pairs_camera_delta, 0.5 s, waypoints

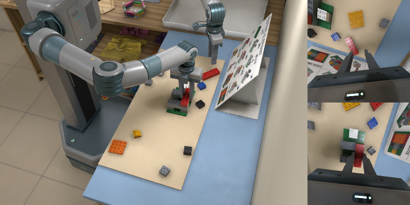R 148 -30 1423, 9 65 76, 94 20 -28, 30. L 285 -216 1543, 8 65 76, -13 -75 65, 46. Camera 1142, -8 -65 -76

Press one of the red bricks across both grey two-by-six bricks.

R: position x=+1 y=+7 z=+8 rotation rx=+0.0 ry=-0.7 rz=-0.3 grip=-10 | L: position x=+0 y=+0 z=+0
